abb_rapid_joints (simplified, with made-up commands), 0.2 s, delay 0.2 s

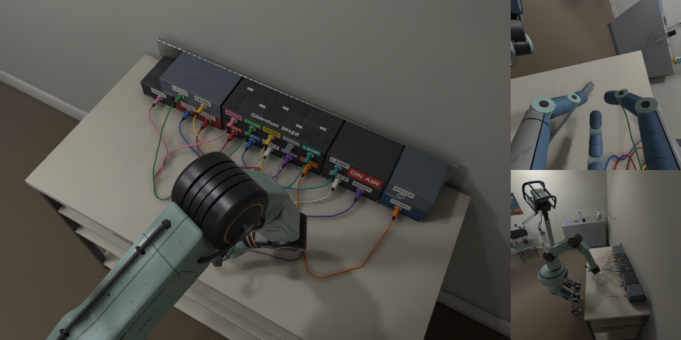R joints 19 47 105 -133 -70 74, 355 35 60, -25 79 -56, 74 53 42, 26, tips 0 -21 146, 18 11 146, -18 10 146. Torso joints 234. Base. Camera 63 -262 1046, 46 24 -86, 48 -88 2
MoveAbsJ [19.1,46.7,105.1,-132.5,-70.2,74.1], v10, fine, tool0;
g_MoveTo 26.2;
Set_thumb [0.0,-21.4,146.3];
Set_index [18.3,10.9,146.1];
Set_middle [-18.0,10.1,146.4];
Set_torso [234.1];
Set_base [0.0,0.0,0.0];

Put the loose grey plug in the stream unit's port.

MoveAbsJ [18.9,47.5,104.5,-133.1,-70.0,74.1], v20, fine, tool0;
g_MoveTo 26.0;
Set_thumb [0.0,-20.5,146.3];
Set_index [18.4,11.0,146.1];
Set_middle [-18.1,10.2,146.3];
Set_base [0.1,0.0,0.0];
